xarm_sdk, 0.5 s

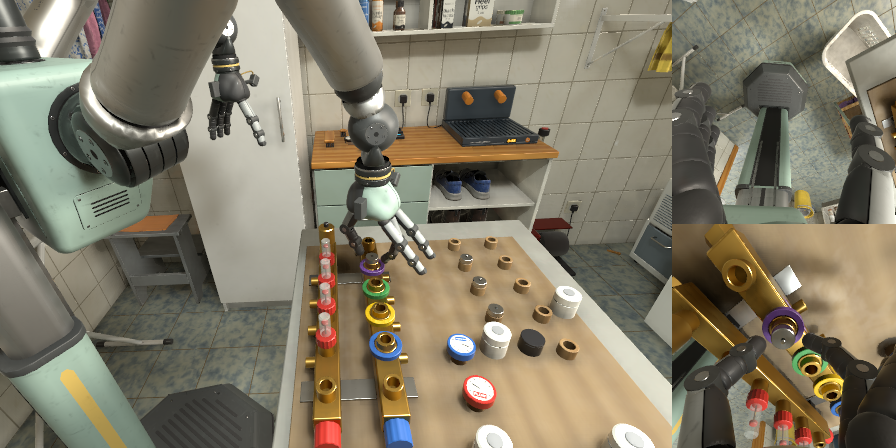R 310 -478 102, 1 0 -100, 8 -100 0, 35, tips 0 -27 145, 23 102 129, 0 26 147, -23 100 132. L 408 -47 239, 0 0 -100, 0 -100 0, 126, tips 0 76 145, 23 -74 147, 0 -74 147, -23 -74 147. Base. Camera -152 -726 482, 70 49 -52, 56 -83 -4
right.set_servo_cartesian([309.9, -478.4, 101.9, 179.8, -0.3, 4.8])
right.set_gripper_position(233)
right.move_thumb(0.0, -26.8, 145.0)
right.move_index(23.0, 102.2, 129.3)
right.move_middle(0.0, 25.5, 146.6)
right.move_ring(-23.0, 99.9, 131.7)
left.set_servo_cartesian([408.4, -47.1, 238.7, -179.8, 0.1, 0.0])
left.set_gripper_position(850)
left.move_thumb(0.0, 75.7, 144.9)
left.move_index(23.0, -74.1, 146.5)
left.move_middle(0.0, -74.1, 146.5)
left.move_ring(-23.0, -74.1, 146.5)
base.move(0.0, 0.0, 0.0)

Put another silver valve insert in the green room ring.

right.set_servo_cartesian([345.3, -508.6, 116.7, 179.8, -0.2, -37.6])
right.set_gripper_position(234)
right.move_thumb(0.0, -26.7, 145.0)
right.move_index(23.0, 102.9, 128.9)
right.move_middle(0.0, 25.7, 146.5)
right.move_ring(-23.0, 103.1, 129.3)
left.set_servo_cartesian([408.2, -47.0, 238.8, -179.8, 0.1, 0.0])
